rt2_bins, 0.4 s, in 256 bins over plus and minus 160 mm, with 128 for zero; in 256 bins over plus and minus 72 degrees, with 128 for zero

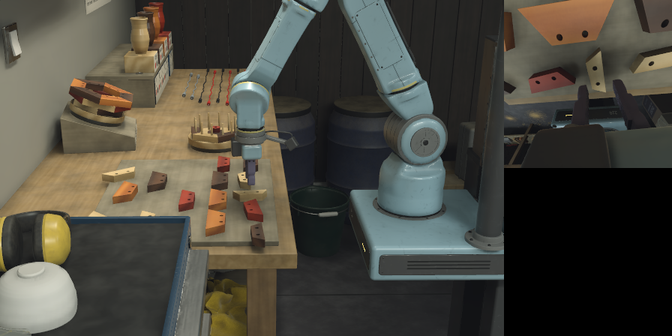R 428 32 68, -1 0 -100, 11 -99 0, 34. Camera 429 1436 603, 0 -94 -34, -100 0 0

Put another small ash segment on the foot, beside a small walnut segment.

0 129 127 111 128 128 128 135
